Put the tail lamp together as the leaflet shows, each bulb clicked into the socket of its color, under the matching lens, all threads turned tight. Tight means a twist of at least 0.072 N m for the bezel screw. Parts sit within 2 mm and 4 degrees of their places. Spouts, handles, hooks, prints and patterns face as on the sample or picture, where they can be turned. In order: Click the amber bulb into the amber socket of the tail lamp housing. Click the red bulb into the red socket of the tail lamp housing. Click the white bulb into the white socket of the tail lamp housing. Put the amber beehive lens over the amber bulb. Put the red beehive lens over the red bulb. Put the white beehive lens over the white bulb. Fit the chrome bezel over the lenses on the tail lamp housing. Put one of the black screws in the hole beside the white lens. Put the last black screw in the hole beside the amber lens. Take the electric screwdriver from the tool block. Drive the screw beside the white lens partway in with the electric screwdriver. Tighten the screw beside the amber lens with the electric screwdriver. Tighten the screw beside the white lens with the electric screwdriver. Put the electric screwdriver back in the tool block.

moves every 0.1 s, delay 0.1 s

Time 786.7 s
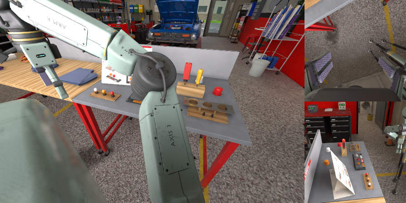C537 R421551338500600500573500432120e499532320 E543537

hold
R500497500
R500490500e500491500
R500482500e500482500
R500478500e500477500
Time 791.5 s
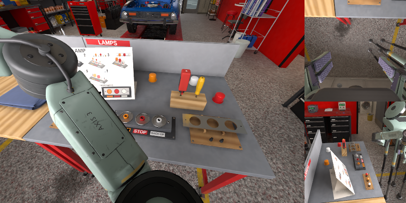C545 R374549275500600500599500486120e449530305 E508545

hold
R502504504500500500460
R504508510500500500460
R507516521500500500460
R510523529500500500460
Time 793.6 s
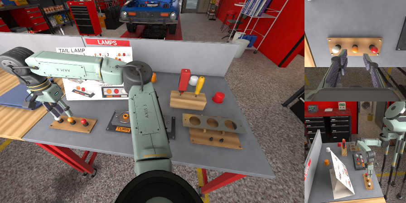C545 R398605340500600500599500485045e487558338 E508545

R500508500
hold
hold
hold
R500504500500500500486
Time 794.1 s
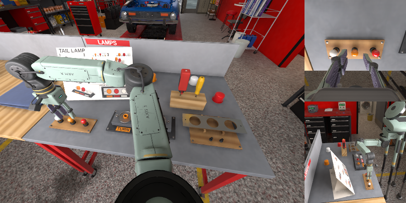C545 R398608341500600500599500485045e488560339 E508545

R499508500
R499515500
R499518500
R499516500
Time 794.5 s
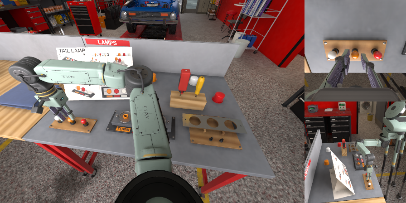C545 R398613341501600500599500485031e488561339 E508545

R499511500
R500506500
hold
hold
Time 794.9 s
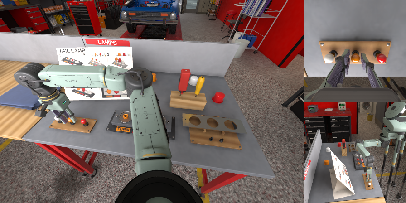C545 R398617341500600500599500485031e488564339 E508545

R500499500500500500469
hold
hold
hold
hold
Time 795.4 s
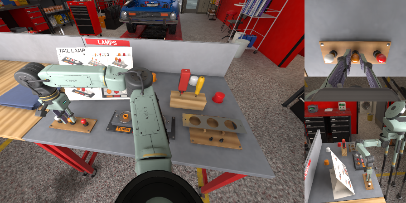C545 R398617341500600500599500485023e488564339 E508545

hold
hold
hold
R500499500
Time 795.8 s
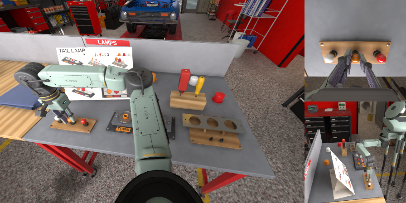C545 R398617341500600500599500485022e488564339 E508545

R500494500
R501486500
R506474500
R514465501
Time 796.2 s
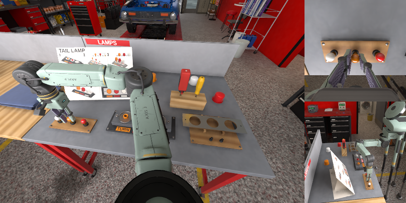C545 R398614341500600500599500485022e488563339 E508545

R530469502
R545480504
R554490505
R556494505
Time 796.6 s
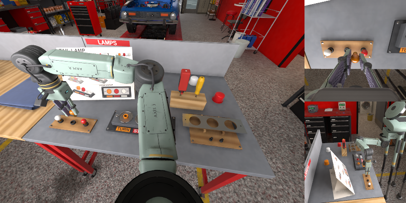C545 R410602342500600501599500485022e499557339 E508545

R557496504
R559497505e557496489
R558497505e557489483
R558497504e556493480
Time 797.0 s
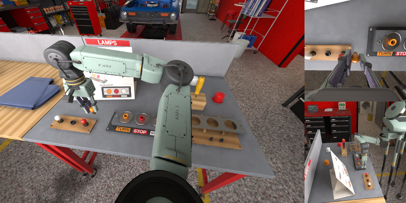C545 R433600344500600501599500485022e522556336 E508545

R558497504e552501479
R554499505
R544507504
R530515502
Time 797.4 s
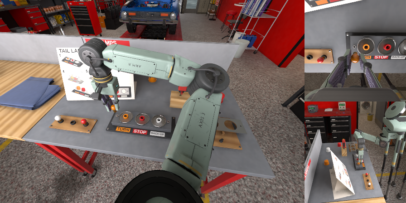C545 R457599345500600501599500485022e544556327 E508545

R517519501
R506517501
R501510500
R500504500
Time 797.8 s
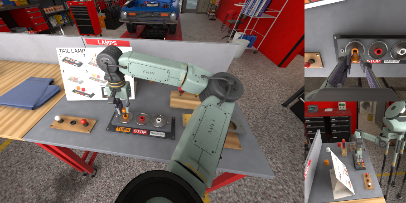C545 R466606346500600500599500485022e552560324 E508545

hold
hold
R499504501
R499508501
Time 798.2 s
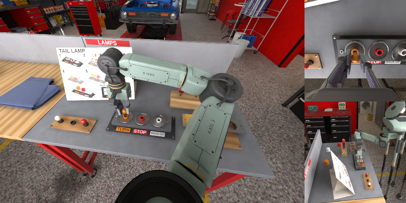C545 R466607346500600500599500485022e552561324 E508545

R499511500
R500512500
R500511500
R500510500
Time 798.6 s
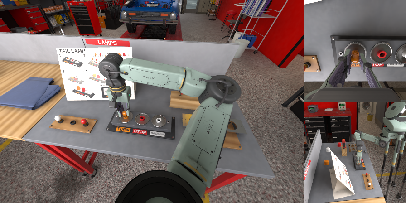C545 R466611346501600500599500485022e552563324 E508545

R500512500
R500515500
hold
R500515500499500500500
hold
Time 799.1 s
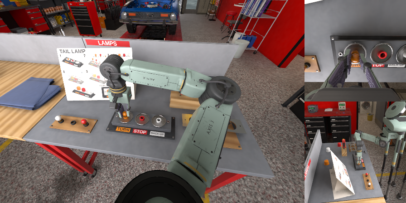C545 R466612347500600501599500485022e552564325 E508545

hold
R500510500
R500506500
R500502500
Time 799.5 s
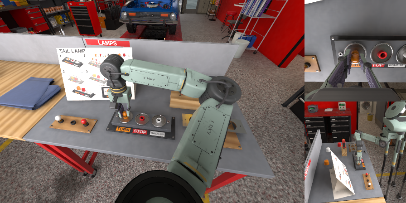C545 R466612347500600501599500485022e552564325 E508545

R500498500
hold
hold
R500500500500500500500
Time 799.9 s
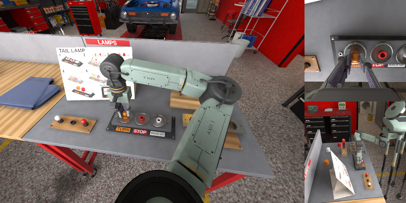C545 R466611346500600500599500485022e553563324 E508545

hold
hold
hold
R500500500500500500510
R500500500500500499508
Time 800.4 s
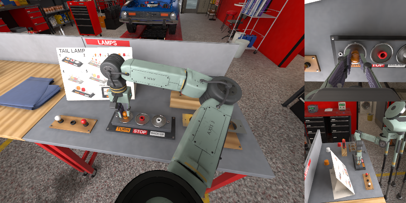C545 R466611346499600500599501485022e553564324 E508545

hold
hold
R500499500
R500494500
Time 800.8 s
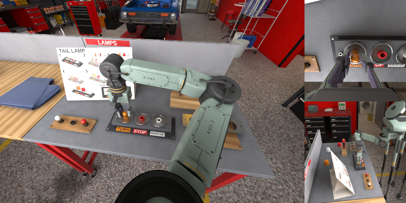C545 R466611346500600500599500485030e552563324 E508545

R499487500
R497477499
R493468499500500500515
R481471497
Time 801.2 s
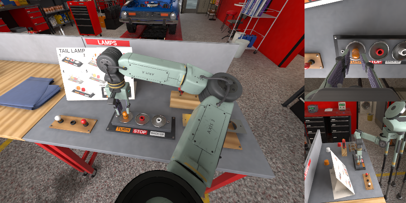C545 R465604346500600500599500485030e552561324 E508545

R468481495
R456493493
R450502492
R446507492
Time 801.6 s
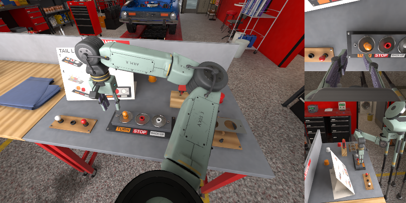C545 R451597344500600500599500485045e540554329 E508545

R446507492
R447507492
R447507491
R454512493
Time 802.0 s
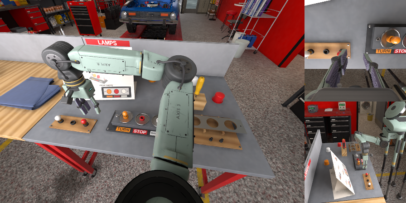C545 R428600341501600500599499485045e520552336 E508545

R466517495
R481519497
R491517499
R498510500
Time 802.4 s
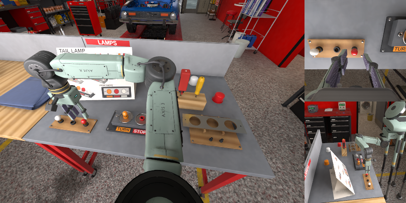C545 R416607338501600500599499485045e505554338 E508545

R500504500
hold
hold
R500503500500500500486
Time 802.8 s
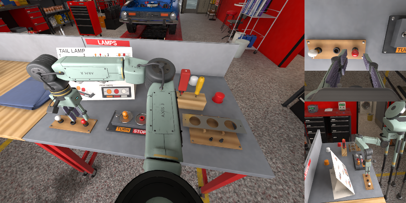C545 R415609339500600500599500485045e505555339 E508545

R500508500
R500515500
R500519500
R500516500
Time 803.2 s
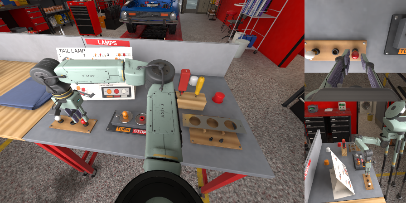C545 R415613339500600500599500485031e505557339 E508545

R500511500
hold
R500502500
hold
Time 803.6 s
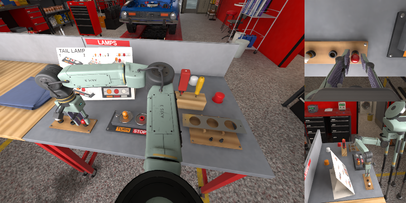C545 R415617339500600500599500485031e505559339 E508545

R500500500500500500469
hold
hold
hold
hold
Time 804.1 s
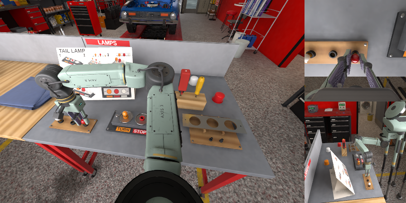C545 R415617339500600500599500485023e506559339 E508545

hold
hold
hold
R500496500
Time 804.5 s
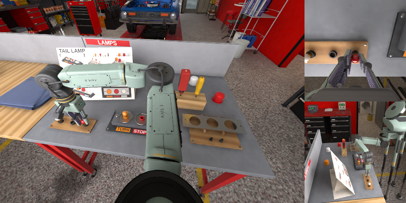C545 R415617339500600500599500485022e506559339 E508545

R500491500
R503481500
R507470500
R518466501
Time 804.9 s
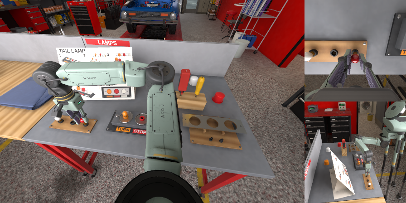C545 R416613338500600500599500485022e506558339 E508545

R533471503
R545481503
R552488503
R554491503
